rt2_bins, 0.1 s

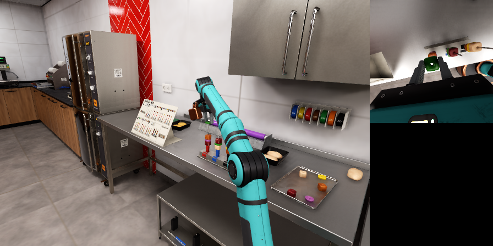R 363 715 243, 24 4 -97, 17 -99 0, 34. Base. Camera -395 -180 602, 52 80 -31, 84 -55 1

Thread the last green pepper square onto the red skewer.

0 128 128 127 128 128 128 191 128 128 128
